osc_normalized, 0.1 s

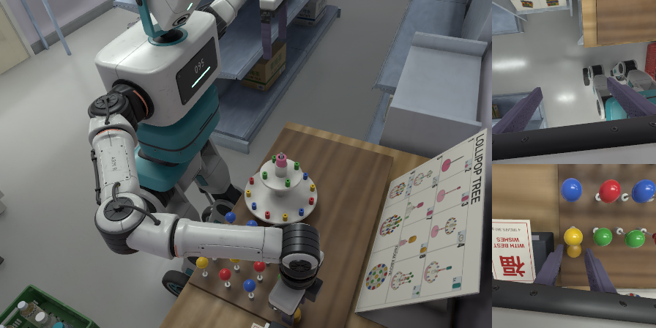R 551 -403 58, 0 0 -100, 18 98 0, 42. L 250 299 258, 0 0 -100, 0 -100 0, 128. Base. Camera 612 -690 823, -31 61 -73, 92 40 -6

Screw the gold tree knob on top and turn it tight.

[0.000, 0.003, -0.054, 0.000, 0.000, 0.000, 0.34, 0.000, 0.000, 0.000, 0.000, 0.000, 0.000, -1.00, 0.000, 0.000, 0.000]
